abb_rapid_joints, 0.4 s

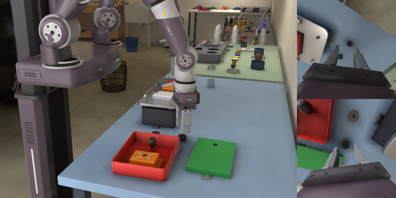R joints -5 34 35 85 1 27 -23, 459 -152 50, -1 1 -100, -46 89 1, 46. L joints 29 13 38 109 1 20 -17, 326 334 103, -1 -1 -100, -23 97 -1, 46. Torso joints 742. Base. Camera 621 -1135 491, -26 91 -33, 96 27 0
T_ROB_R: MoveAbsJ [-5.0,34.0,35.0,84.6,0.8,26.7,-23.1], vmax, fine, tool0;
T_ROB_R: g_MoveTo 46.0;
T_ROB_L: MoveAbsJ [29.0,13.3,38.2,109.1,1.1,20.1,-16.6], vmax, fine, tool0;
T_ROB_L: g_MoveTo 46.1;
Set_torso [742.2];
Set_base [0.0,0.0,0.0];

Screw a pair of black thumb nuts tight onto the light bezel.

T_ROB_R: MoveAbsJ [-5.1,34.0,35.0,84.6,0.7,26.7,-23.0], vmax, fine, tool0;
T_ROB_L: MoveAbsJ [31.3,21.6,41.6,103.7,0.9,13.2,-1.6], vmax, fine, tool0;
Set_base [0.0,0.1,0.0];
